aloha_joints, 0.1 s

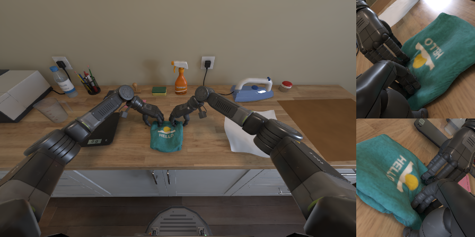R joints 64 17 -69 62 94 -64 -57, 527 -8 927, 0 3 -100, 0 100 3, 35, tips 15 22 124, 21 72 125, 4 71 125, -13 72 122, -27 74 109. L joints 58 29 -58 65 94 -74 -67, 527 129 927, -1 -3 -100, 0 100 -3, 35, tips 15 -22 124, 22 -72 125, 4 -72 126, -13 -73 122, -28 -75 109. Torso joints 391. Base. Head 0 48. Camera 73 1 1481, 67 0 -74, 0 -100 0
[1.014, 0.505, -1.012, 1.138, 1.643, -1.290, -1.168, 0.36, 0.015, -0.022, 0.124, 0.022, -0.072, 0.125, 0.004, -0.072, 0.126, -0.013, -0.073, 0.122, -0.028, -0.075, 0.109, 1.110, 0.302, -1.206, 1.087, 1.639, -1.125, -0.998, 0.36, 0.015, 0.022, 0.124, 0.021, 0.072, 0.125, 0.004, 0.071, 0.125, -0.013, 0.072, 0.122, -0.027, 0.074, 0.109, 0.391, 0.000, 0.000, 0.000, -0.001, 0.836]

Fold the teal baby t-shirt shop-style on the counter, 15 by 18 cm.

[1.012, 0.504, -1.013, 1.138, 1.642, -1.287, -1.168, 0.37, 0.015, -0.022, 0.124, 0.021, -0.072, 0.125, 0.004, -0.071, 0.125, -0.013, -0.073, 0.122, -0.027, -0.075, 0.109, 1.107, 0.299, -1.206, 1.079, 1.638, -1.124, -1.004, 0.36, 0.015, 0.022, 0.124, 0.021, 0.072, 0.125, 0.004, 0.071, 0.125, -0.013, 0.073, 0.122, -0.027, 0.075, 0.109, 0.391, 0.000, 0.000, 0.000, -0.004, 0.834]
